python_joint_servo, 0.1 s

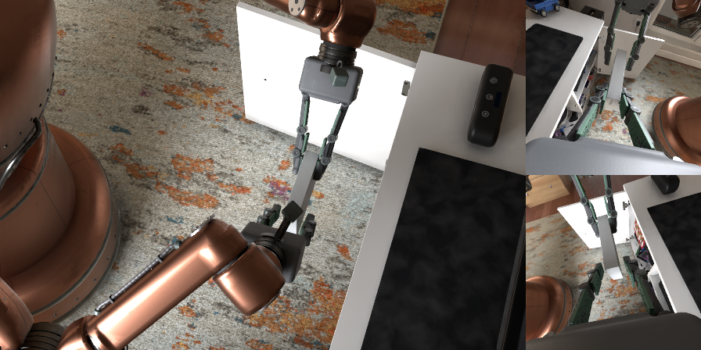R joints 60 31 -19 104 76 -87 -36, 709 0 600, -1 71 -70, 100 1 0, 47. L joints 53 43 -13 105 91 -84 -44, 709 105 610, 0 -77 -64, -100 -1 0, 24. Torso joints 67. Camera 881 -548 1829, -17 44 -88, 95 32 -3
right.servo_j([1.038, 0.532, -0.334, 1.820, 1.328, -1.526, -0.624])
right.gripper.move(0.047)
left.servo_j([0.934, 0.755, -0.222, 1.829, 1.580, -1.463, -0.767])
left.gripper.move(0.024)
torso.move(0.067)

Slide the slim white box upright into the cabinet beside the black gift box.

right.servo_j([1.037, 0.524, -0.346, 1.818, 1.310, -1.518, -0.618])
right.gripper.move(0.021)
left.servo_j([0.933, 0.755, -0.221, 1.828, 1.581, -1.463, -0.768])
left.gripper.move(0.020)
